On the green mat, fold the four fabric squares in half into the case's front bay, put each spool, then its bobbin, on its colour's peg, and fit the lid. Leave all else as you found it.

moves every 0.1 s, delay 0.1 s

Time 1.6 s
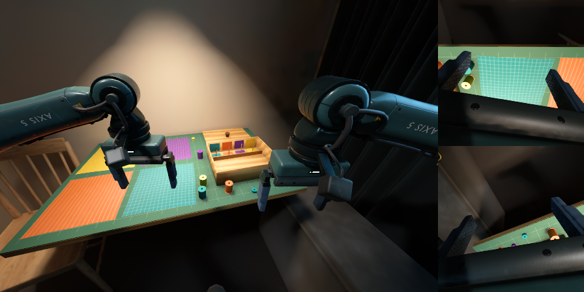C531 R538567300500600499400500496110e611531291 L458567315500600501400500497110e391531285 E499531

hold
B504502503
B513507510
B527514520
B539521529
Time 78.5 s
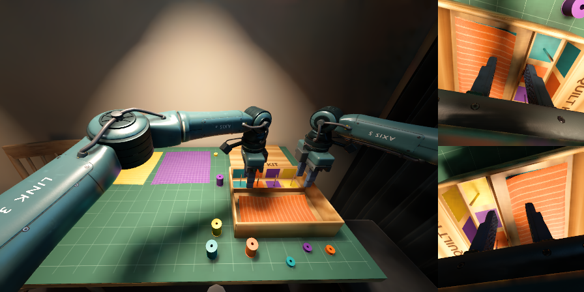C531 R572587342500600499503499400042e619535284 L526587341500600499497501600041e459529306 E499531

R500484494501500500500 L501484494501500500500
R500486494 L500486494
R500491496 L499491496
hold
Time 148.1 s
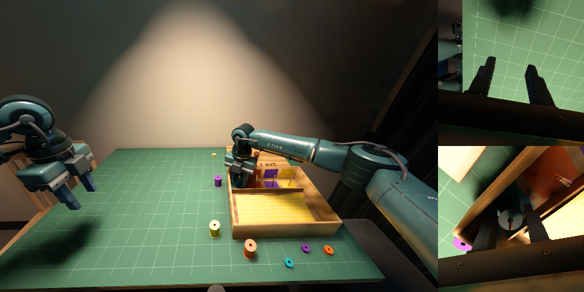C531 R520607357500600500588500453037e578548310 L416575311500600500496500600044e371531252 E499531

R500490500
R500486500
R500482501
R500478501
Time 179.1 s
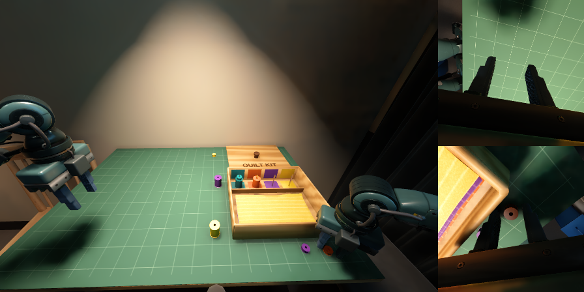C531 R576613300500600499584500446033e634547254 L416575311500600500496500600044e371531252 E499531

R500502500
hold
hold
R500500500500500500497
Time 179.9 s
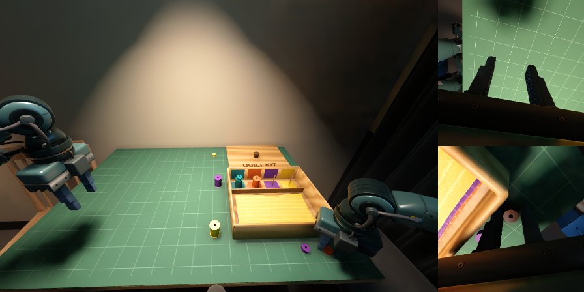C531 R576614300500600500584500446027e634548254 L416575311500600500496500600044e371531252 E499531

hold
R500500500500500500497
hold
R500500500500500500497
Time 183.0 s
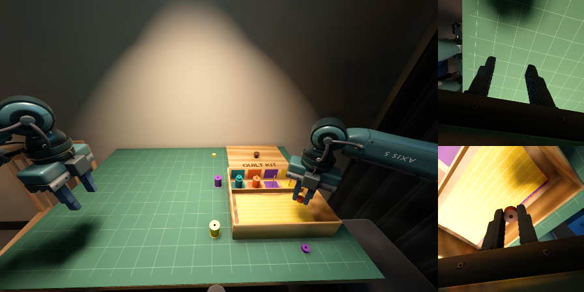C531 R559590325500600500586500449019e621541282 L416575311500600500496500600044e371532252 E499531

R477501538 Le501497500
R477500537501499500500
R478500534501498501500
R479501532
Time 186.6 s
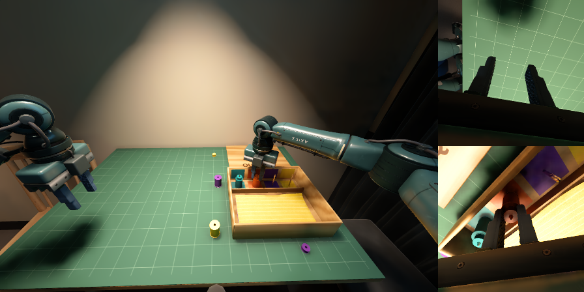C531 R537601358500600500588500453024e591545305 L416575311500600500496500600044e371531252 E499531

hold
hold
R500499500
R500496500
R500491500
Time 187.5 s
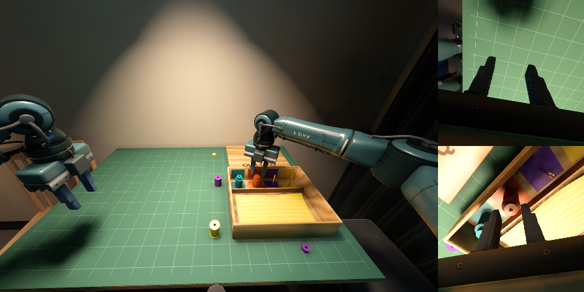C531 R537595358500600500588500453030e591543305 L416575311500600500496500600044e371531252 E499531

R490485501500504500500
R483489501500506500513
R478494501500508500500
R474497502500510500500
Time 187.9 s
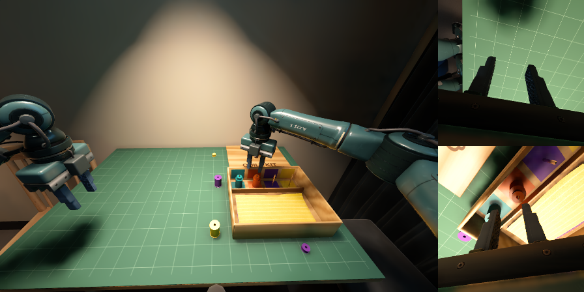C531 R532590358500600500585500447037e588540307 L416575311500600500496500600044e371531252 E499531

R470500502500512500500
R467500502500513500500
R466500502500513500500
R466500502500513500500
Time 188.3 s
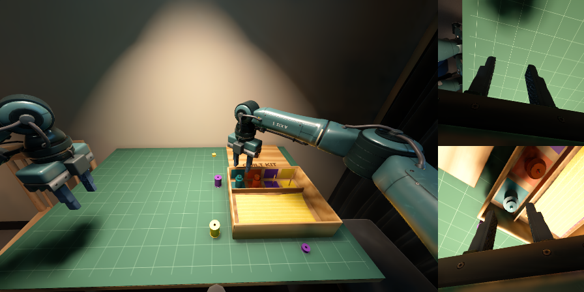C531 R518589359500600500573500432043e575540310 L416575311500600500496500600044e371531252 E499531

R467501502500513500500
R469501502500512500500
R472500502501511500500
R476501501501509500500
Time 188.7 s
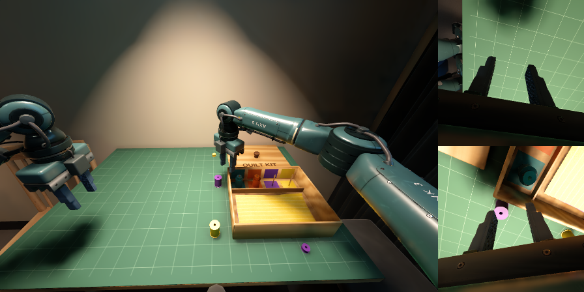C531 R505589360500600500560499420043e563540312 L416575311500600500496500600044e371531252 E499531

R481504501500507500500
R487509501500505500500
R493512501500503500500
R497514500
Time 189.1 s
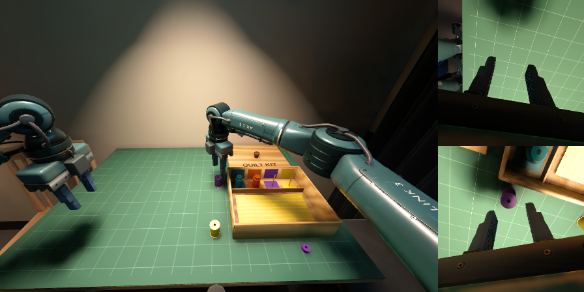C531 R499592360501600500554499416043e557541312 L416575311500600500496500600044e371531252 E499531

R499515500
R500514500
R500510500
R500507500
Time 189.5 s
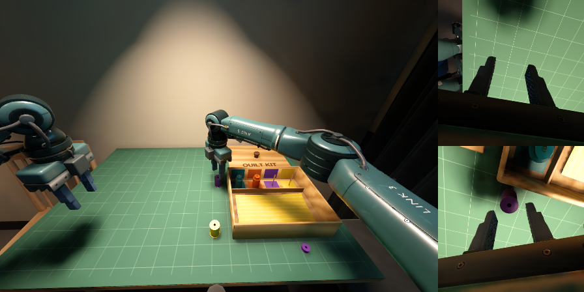C531 R499598360501600500553499415043e557544312 L416575311500600500496500600044e371531252 E499531

hold
hold
hold
R500501500
R500503500
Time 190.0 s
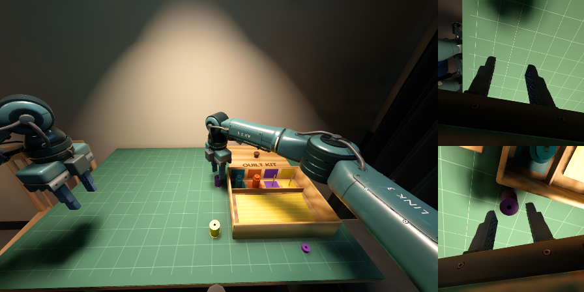C531 R499599360500600500553500416043e557544312 L416575311500600500496500600044e371531252 E499531

R500506500
R500508501
R500509501
R500510501
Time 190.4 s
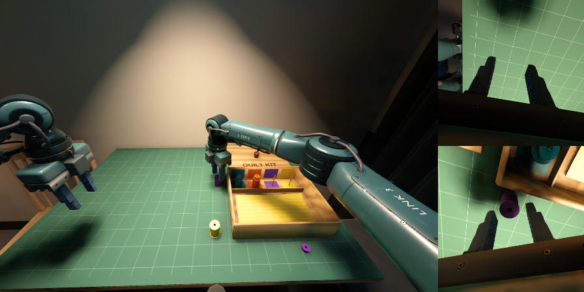C531 R499601360500600500553500416043e556545312 L416575311500600500496500600044e371531252 E499531

R500511501
R500512501
R500510501
R499508500
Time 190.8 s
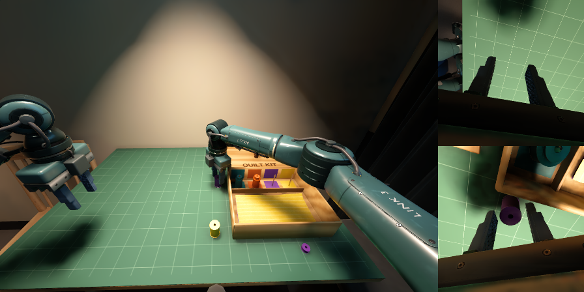C531 R499606361500600500554499416043e556548312 L416575311500600500496500600044e371531252 E499531

R499506500
R500505500
hold
hold
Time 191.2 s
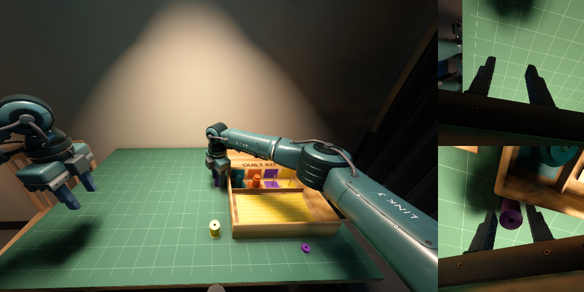C531 R499608361500600500553500416043e555549312 L416575311500600500496500600044e371531252 E499531

R500500500500500500496
hold
R500500500500500500496
hold
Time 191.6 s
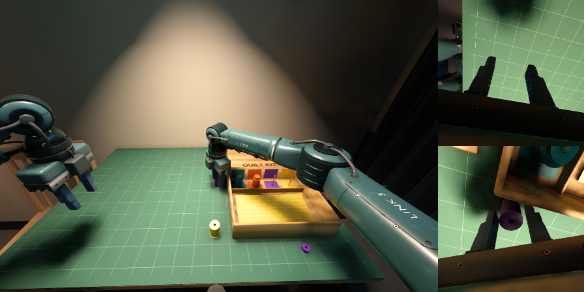C531 R499608361500600500553500416035e555549312 L416575311500600500496500600044e371531252 E499531

R500500500500500500496
hold
R500500500500500500496
hold
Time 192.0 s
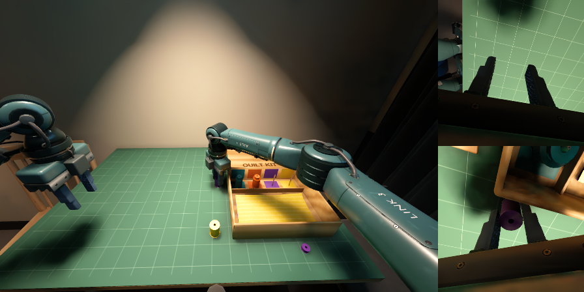C531 R499608361500600500553500416030e555549312 L416575311500600500496500600044e371531252 E499531

R500500500500500500496
hold
R500500500500500500496
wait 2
R500498500
R500495500
R500490500
R500486500
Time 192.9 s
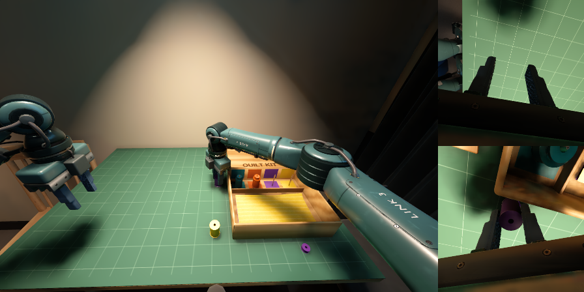C531 R499607361500600500554500416029e555549312 L416575311500600500496500600044e371531252 E499531

R500482501
R500480501
R500478500
R500477500
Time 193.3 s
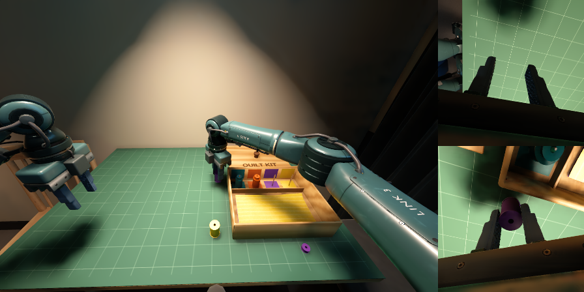C531 R499600361500600500554500416029e556544312 L416575311500600500496500600044e371531252 E499531

R500477500
R500478500
R501479500
R503481500
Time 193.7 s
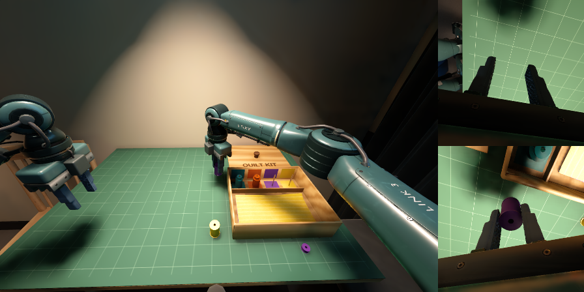C531 R499590361500600500554500416029e556539312 L416575311500600500496500600044e371531252 E499531

R508485500500498500500
R514488499500497501500
R520493499500495500500
R525496499500495500500
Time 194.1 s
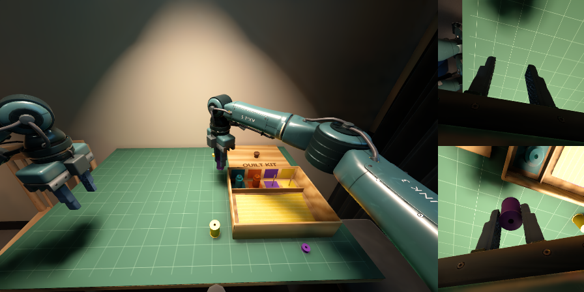C531 R503584361500600500556500417029e561537312 L416575311500600500496500600044e371531252 E499531

R529499499500494500500
R533499498500493500500
R537500498499491500500
R539500498499491500500
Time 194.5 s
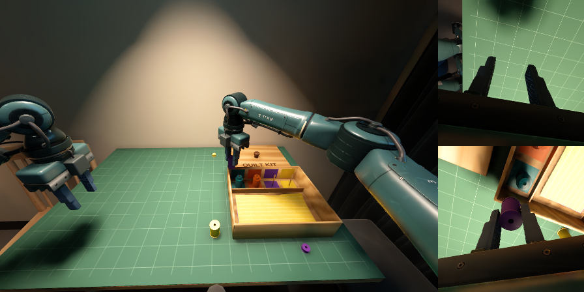C531 R515583360500600500564500423029e573537311 L416575311500600500496500600044e371531252 E499531

R540501498500491500500
R540500498500491500500
R539500498500492500500
R539500498500492500500
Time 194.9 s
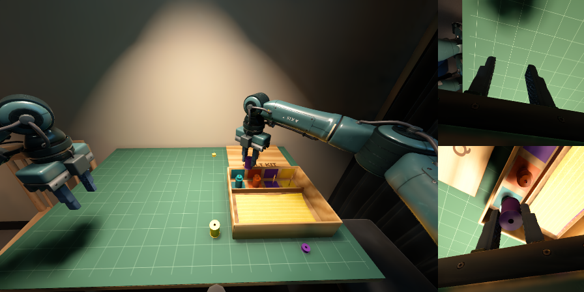C531 R530584360500600500572500431029e584537308 L416575311500600500496500600044e371531252 E499531

R536500498500492499500
R534500498499492499500
R530502498500493500500
R526504498500494500500
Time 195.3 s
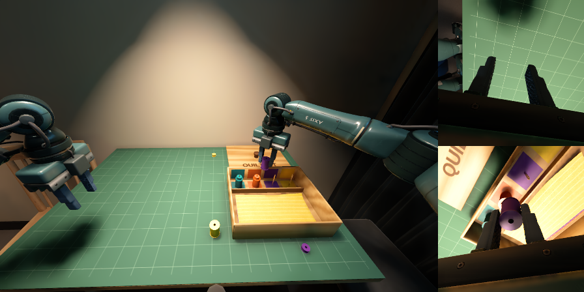C531 R545584359500600500580500440029e595538303 L416575311500600500496500600044e371531252 E499531

R521507499500496500500
R515509499500497500500
R508511499
R503510500
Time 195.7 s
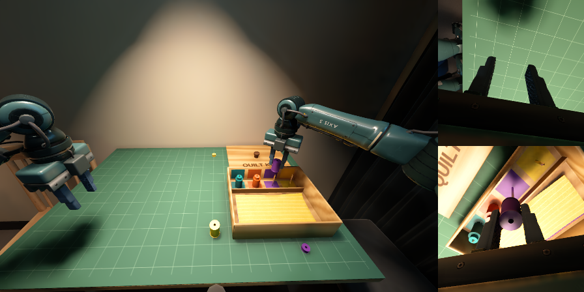C531 R554586359500600500584500445029e601540300 L416575311500600500496500600044e371531252 E499531

R501508500
R500505500
hold
R500501500
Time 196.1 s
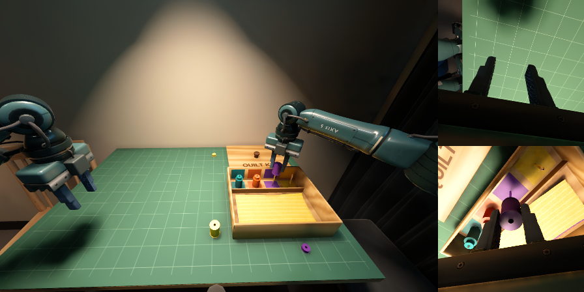C531 R555590359500600500584500446029e601541300 L416575311500600500496500600044e371531252 E499531

hold
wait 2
R500501501
R500503501
R499504500
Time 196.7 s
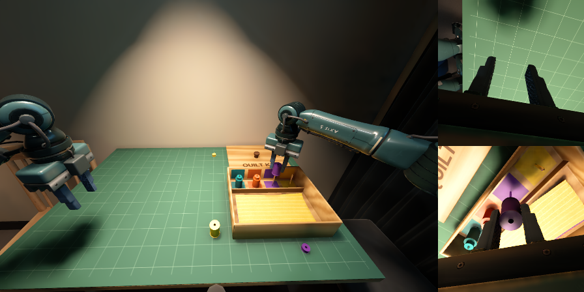C531 R555590359500600500584500446029e601541300 L416575311500600500496500600044e371531252 E499531

R499504500
R500505500
R500505500
R500506500
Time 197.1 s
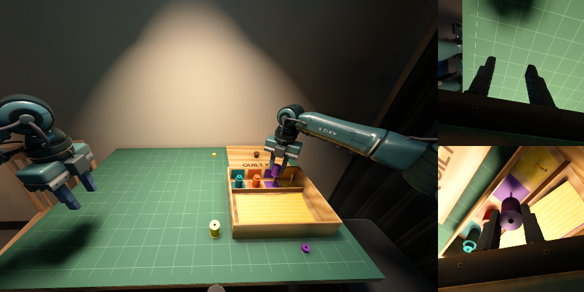C531 R555592359500600500584500446029e601542300 L416575311500600500496500600044e371531252 E499531

R500507500
R500508500
R500509500
R500511500
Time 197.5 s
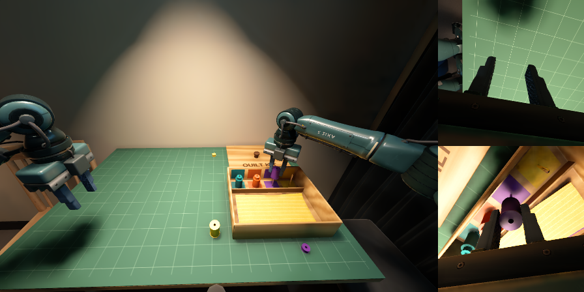C531 R555596359500600500584500446029e601544300 L416575311500600500496500600044e371531252 E499531

R500512500
R500512500
R500512500
R500513500
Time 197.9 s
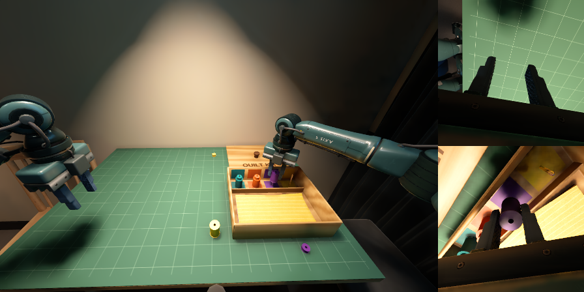C531 R555601359500600500584500446029e601546300 L416575311500600500496500600044e371531252 E499531

R500512500
R500511500
R500510500
R500508500e499499501
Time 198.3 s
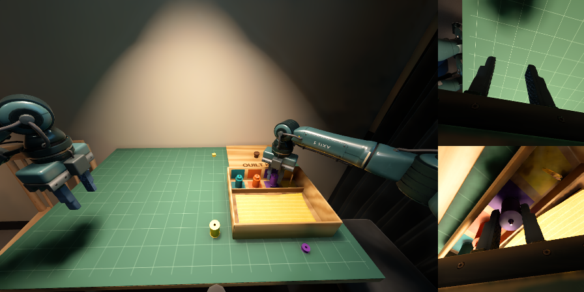C531 R555605359500600500584500446029e601548300 L416575311500600500496500600044e371531252 E499531

R500505500
R500503501
hold
hold
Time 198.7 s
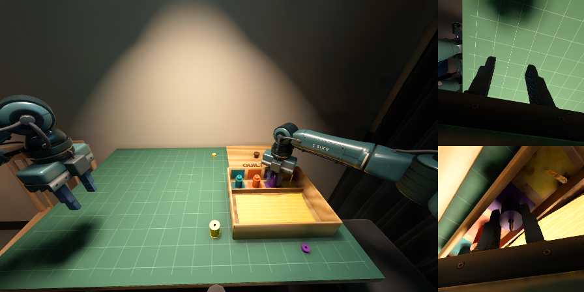C531 R555607359500600500584500446029e601548300 L416575311500600500496500600044e371531252 E499531

hold
R500500500500499500510
R500500500500499500508
hold
hold
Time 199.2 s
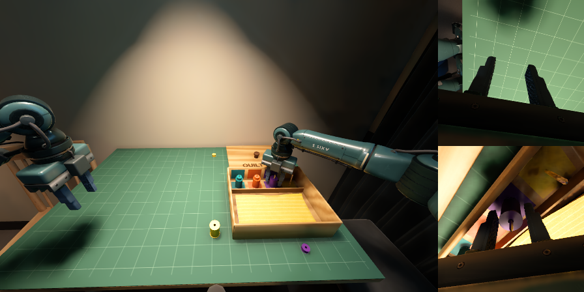C531 R555607359500600500584500446037e601548300 L416575311500600500496500600044e371531252 E499531

R500499500
R500496500
R500491500
R500485500
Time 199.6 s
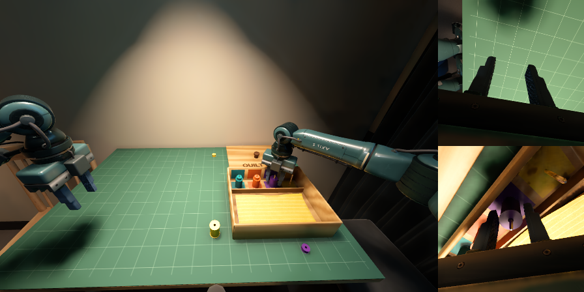C531 R555606359500600500584500446037e601548300 L416575311500600500496500600044e371531252 E499531

R500481500
R500479500
R500478500
R500478499
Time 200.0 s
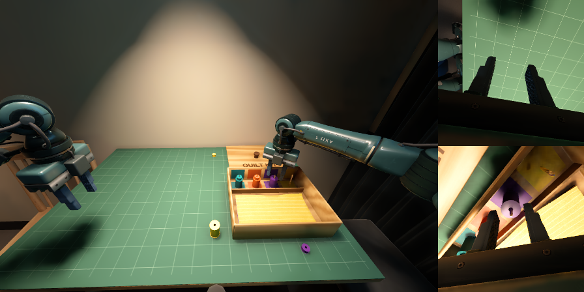C531 R555597359500600500584500446037e601544300 L416575311500600500496500600044e371531252 E499531

R500480496
R501484490
R502488484500499500496
R502493478500498500500
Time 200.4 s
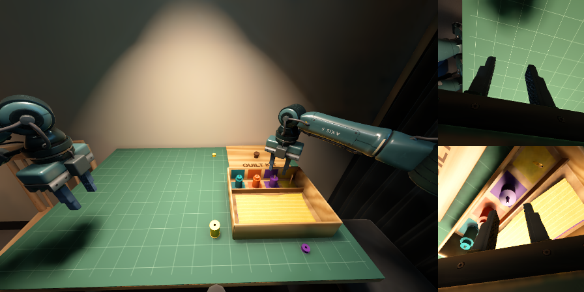C531 R555590355500600500585500447036e604541298 L416575311500600500496500600044e371531252 E499531

R503497473500497500496
R503499468499497500500
R503500464499497500500
R503500462500497500500
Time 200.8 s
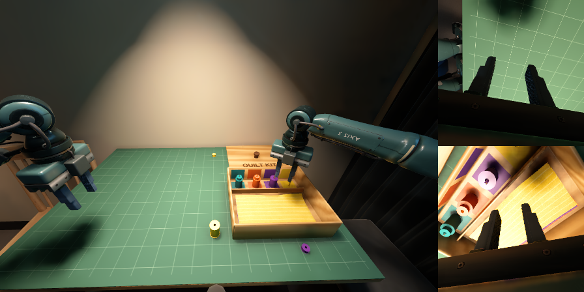C531 R556589344500600500587500450032e610541293 L416575311500600500496500600044e371531252 E499531

R504500460500497500500
R504500459499497500500
R504500458499496500500
R503500459499496500500
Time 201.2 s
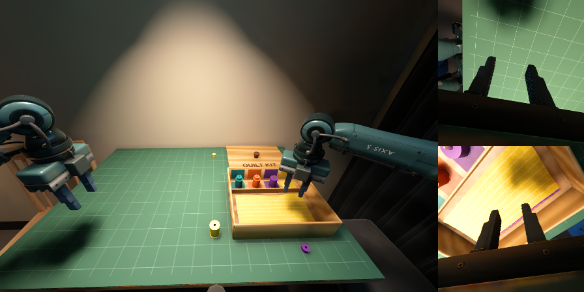C531 R558590326500600500589500455032e620542283 L416575311500600500496500600044e371531252 E499531

R503500460499496500500
R503500463499497500500e514496479
R504500466500497500500e512498480
R503499470500498500500e509498483
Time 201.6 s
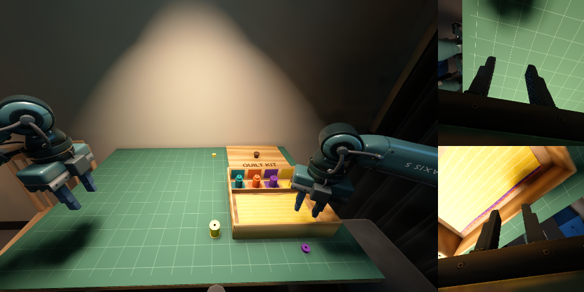C531 R560589310500600501591500459032e626541274 L416575311500600500496500600044e371531252 E499531

R502500475499498500500
R502500481499498500500
R501502487
R501505493
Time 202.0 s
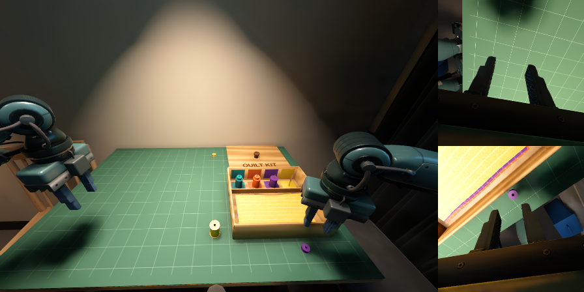C531 R561590301500600500592500461032e629541269 L416575311500600500496500600044e371531252 E499531

R500510498
R500516499
R500521499
R500523500
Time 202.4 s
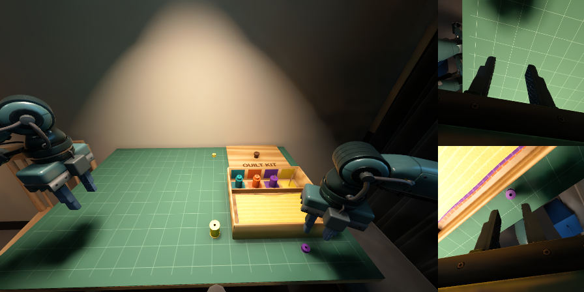C531 R561596301500600499592500461032e629543269 L416575311500600500496500600044e371531252 E499531

R500523500
R500522500
R500518500
R500513500
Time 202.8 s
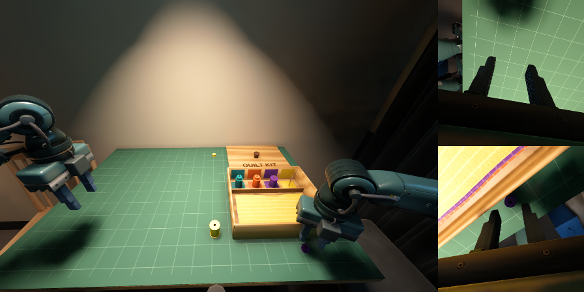C531 R561604301500600499592500461032e629546269 L416575311500600500496500600044e371531252 E499531

R500507500
R500503500
hold
hold
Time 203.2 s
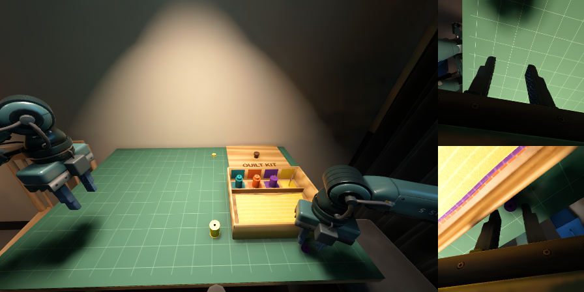C531 R561607301500600500592500461032e629547269 L416575311500600500496500600044e371531252 E499531

R500502500
R500504500
R500506500
R500507500
R500509500
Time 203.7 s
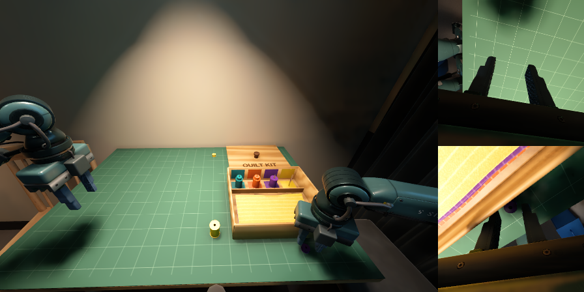C531 R561608301500600500592500461032e629548269 L416575311500600500496500600044e371531252 E499531

R500510501
R500510501
R500509501
R500507500
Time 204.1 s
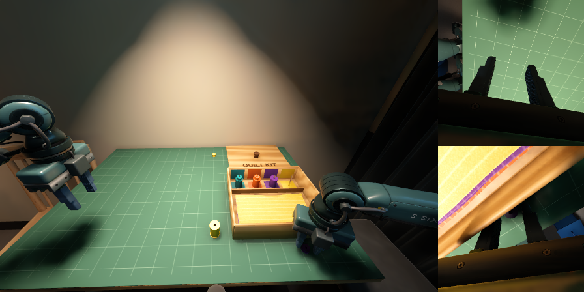C531 R561612301500600500592500461032e629549269 L416575311500600500496500600044e371531252 E499531

R500505500
hold
hold
hold
